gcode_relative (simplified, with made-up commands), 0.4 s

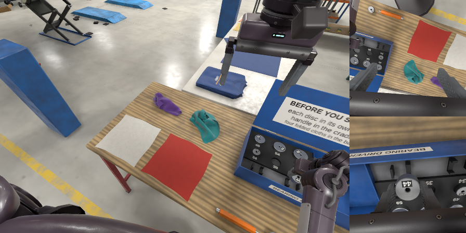R 488 -362 144, 23 -4 -97, 20 98 1, 43. L 440 -54 550, 0 0 -100, 0 100 0, 110. Base. Head 17 49. Camera 130 21 759, 63 20 -75, 30 -96 0

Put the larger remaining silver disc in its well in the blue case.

T1 G91 G1 X38.9 Y-34.1 Z-11.6 A0.9 B5.1 C-0.3 S33.1
T2 G91 G1 X0.3 Y0.1 Z-0.1
